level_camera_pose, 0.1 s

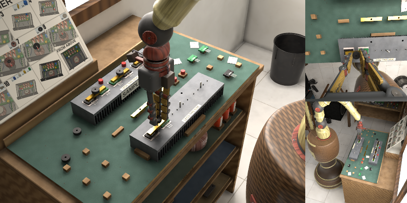R -1 774 803, 0 100 -1, 61 0 79, 22. Base. Camera 890, -1 67 74, 100 2 0
R500694451500600499561500579022 B500500500

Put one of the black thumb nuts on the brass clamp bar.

R500694451500600500561500579000
